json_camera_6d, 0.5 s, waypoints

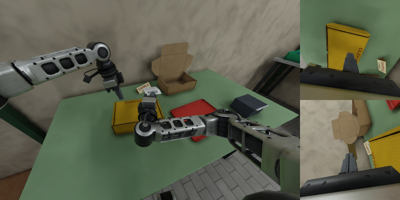R 14 -23 468, 15 -60 79, 2 80 60, 0. L -142 -17 486, 17 72 67, -18 -65 74, 0. Base. Head -12 41. Camera 1253, 0 -75 -66
{"right": {"position": [0.014, -0.023, 0.468], "rotation": [0.988, 0.080, -0.132, 0.016, 0.797, 0.604], "gripper": 0.000}, "left": {"position": [-0.142, -0.017, 0.486], "rotation": [-0.968, 0.249, -0.023, -0.184, -0.647, 0.740], "gripper": 0.000}, "base": [0.000, 0.000, 0.000], "head": [-0.208, 0.720]}

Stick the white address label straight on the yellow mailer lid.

{"right": {"position": [-0.051, 0.048, 0.454], "rotation": [0.987, 0.086, -0.139, 0.015, 0.797, 0.604], "gripper": 0.000}, "left": {"position": [-0.142, -0.017, 0.486], "rotation": [-0.968, 0.250, -0.023, -0.185, -0.647, 0.740], "gripper": 0.000}, "base": [0.000, 0.000, 0.000], "head": [-0.211, 0.720]}
